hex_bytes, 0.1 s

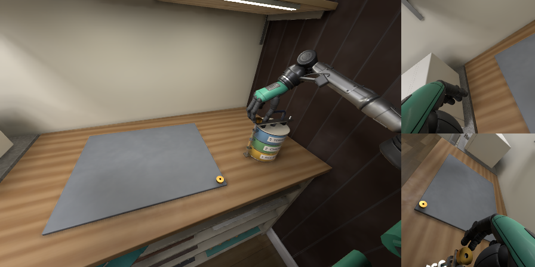R 240 260 468, -1 100 0, -100 -1 -7, 30, tips 15 24 125, 24 69 125, 6 69 126, -10 40 66, -22 40 59. L -437 147 116, 0 100 0, 52 0 -85, 96, tips 15 12 123, 21 -106 124, 4 -106 125, -13 -107 122, -28 -104 102. Base. Camera 460, 3 59 81, 100 -5 0

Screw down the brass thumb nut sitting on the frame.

800800800800800800BA87F983A8008007D98008007D28018008008008067F2812800800800800800800000800800800800800800800800800800800800800800800800800800
